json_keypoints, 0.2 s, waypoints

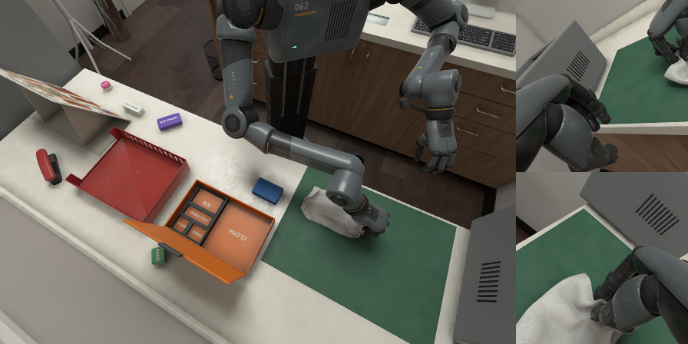R 617 32 42, 4 5 -100, 63 78 6, 0, tips 16 39 124, 24 52 126, 6 52 125, -13 47 121. L 498 227 128, 18 -3 -98, -98 9 -18, 27, tips 17 -25 123, 25 -68 124, 6 -69 125, -15 -69 121. Base. Camera 747 -298 800, -45 5 -89, 22 97 -5
{"right": {"points": [612.0, 26.3, 161.7, 610.4, 24.5, 41.3, 622.9, 40.0, 42.5], "thumb": [15.9, 39.3, 123.8], "index": [23.9, 52.5, 125.5], "middle": [5.6, 51.5, 125.4], "ring": [-12.6, 47.3, 121.2]}, "left": {"points": [477.0, 230.3, 246.3, 475.5, 229.5, 124.0, 521.4, 225.1, 132.5], "thumb": [16.8, -25.2, 123.5], "index": [25.5, -68.4, 124.4], "middle": [5.6, -68.8, 124.6], "ring": [-14.5, -68.7, 120.7]}, "base": [0.0, 0.0, 0.000]}

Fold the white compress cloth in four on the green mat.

{"right": {"points": [597.8, 9.0, 182.6, 600.5, 12.2, 62.2, 613.0, 27.7, 64.6], "thumb": [22.8, 76.9, 103.3], "index": [22.0, 27.2, 112.7], "middle": [5.6, 38.0, 117.9], "ring": [-13.1, 47.9, 121.2]}, "left": {"points": [476.4, 230.5, 246.1, 474.7, 229.8, 123.8, 521.1, 225.3, 132.4], "thumb": [16.7, -24.9, 123.5], "index": [25.7, -67.9, 124.5], "middle": [5.6, -68.3, 124.4], "ring": [-14.7, -68.0, 120.7]}}
